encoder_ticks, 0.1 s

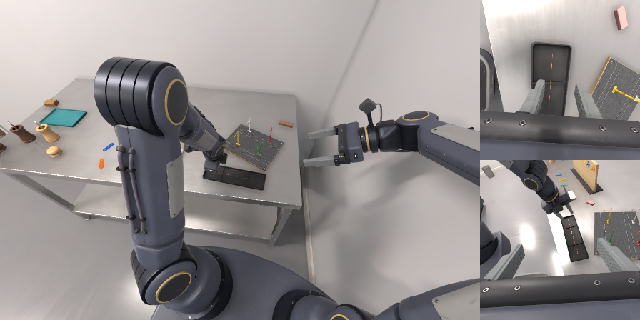R joints -1 21 3 97 42 68 80, 448 -45 309, -5 86 -51, 99 -1 -11, 110. L joints -29 31 -40 120 -30 16 119, 453 270 89, 31 16 -94, 94 10 33, 45. Torso joints 510. Camera 44 25 716, 58 20 -79, 33 -94 0
2040,2292,2087,3154,2520,2822,2960,110,1715,2404,1595,3413,1712,2225,3398,45,510

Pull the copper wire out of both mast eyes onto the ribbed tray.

2040,2292,2087,3153,2520,2822,2961,110,1674,2368,1570,3421,1700,2253,3408,45,509
